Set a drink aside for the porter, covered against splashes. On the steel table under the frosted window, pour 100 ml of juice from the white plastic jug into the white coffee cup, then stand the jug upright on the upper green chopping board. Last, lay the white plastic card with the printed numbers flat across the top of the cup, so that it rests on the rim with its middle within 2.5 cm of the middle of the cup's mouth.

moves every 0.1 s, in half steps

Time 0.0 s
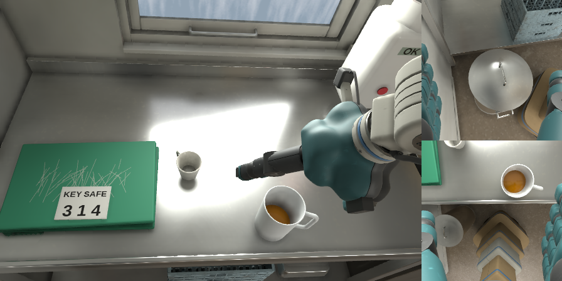C554 R548608310489596525599511502156t500404681i543593684m514593684r486593684l457593684e633546266 L405714186518564575598491484156t500597680i543407683m514407683r486407683l457407683e458665085

R505498497 L501496498
hold
R506504496497504501500
R504512493490512505500 L503498499
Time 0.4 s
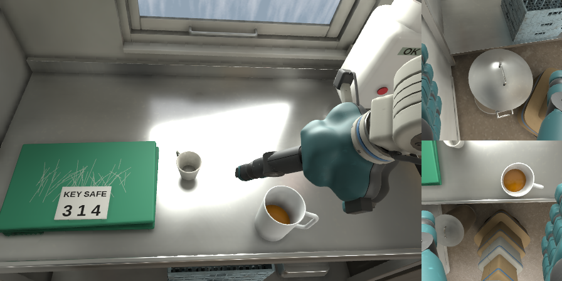C554 R548609309489596524599511499156t500404681i543593684m514593684r486593684l457593684e633546266 L405713186518564575598491484156t500597680i543407683m514407683r486407683l457407683e458665085

R504522489483518507500
R503530486478526508500
R502538482472534508500
R501544477465540509500
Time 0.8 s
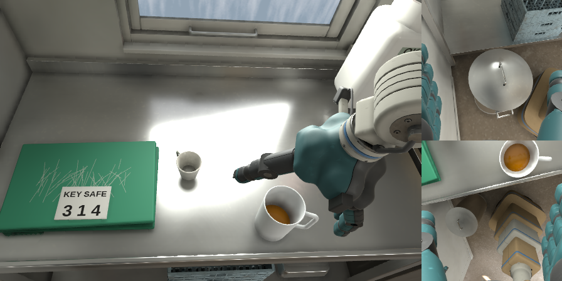C554 R547616306487599508596514474156t500404681i543593684m514593684r486593684l457593684e633549269 L405714186518564575598491484156t500597680i543407683m514407683r486407683l457407683e458665085

R501548473459548509500
R501550471453556507500
R501550471450562504500
R504550470445568500500
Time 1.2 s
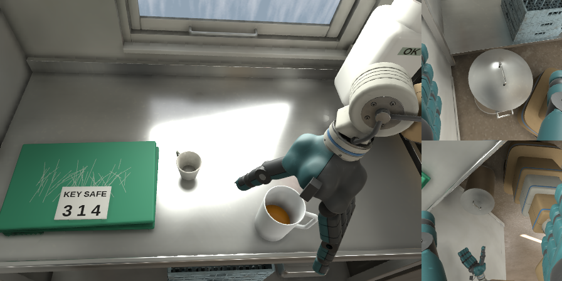C554 R545628300479595478573500432156t500404681i543593684m514593684r486593684l457593684e632555275 L405714186518564575598491484156t500597680i543407683m514407683r486407683l457407683e458665085

R504548470442574497500
R504546474437578494500
R507544479432582490500
R510540484429584485500
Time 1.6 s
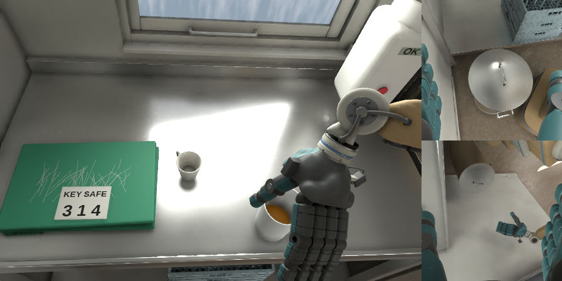C554 R544638296462578451521455413156t500404681i543593684m514593684r486593684l457593684e634565280 L405714186518564575598491484156t500597680i543407683m514407683r486407683l457407683e458665085

R511536491426584481500
R516534501423584478500
R523534512422584476500
R531534521420582475500
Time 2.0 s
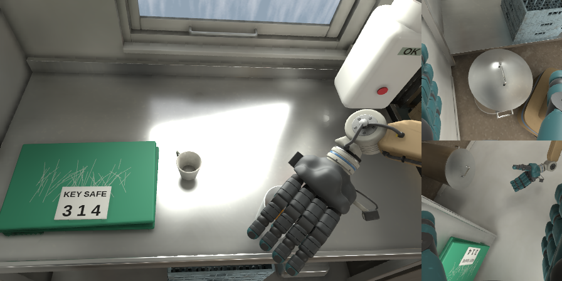C554 R547647299437553443464415461156t500404681i543593684m514593684r486593684l457593684e639575281 L405714186518564575598491484156t500597680i543407683m514407683r486407683l457407683e458665085

R537534527418578474500
R546534532419574477500
R555536537422572480500
R560536541424568481500
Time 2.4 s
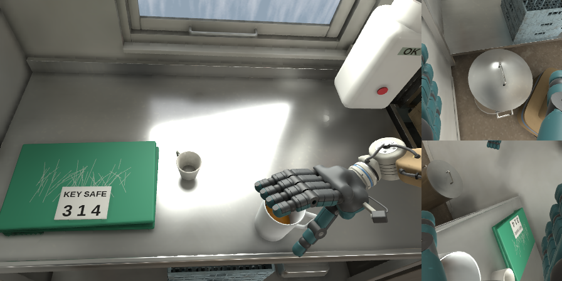C554 R557656309415533459450424542156t500404681i543593684m514593684r486593684l457593684e646585277 L405713186518564575598491484156t500597680i543407683m514407683r486407683l457407683e458665085

R566536541427564484500
R573536539432558488500
R576534536440554490500
R574530531446550492500
